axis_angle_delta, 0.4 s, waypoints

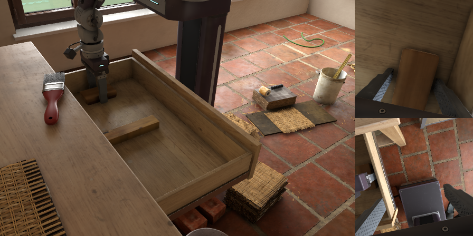R 408 1 268, 0 0 -100, 0 -100 0, 110. L 443 195 17, 0 0 -100, 0 -100 0, 77. Camera 767 1077 599, -49 -64 -60, -82 57 5

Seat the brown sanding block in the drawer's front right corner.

right position: 0.0 0.0 0.0; rotation: 0.53 -0.85 0.01 0.1
left position: -0.1 0.0 0.1; rotation: 0.74 -0.68 0.01 0.5; gripper: 4.8
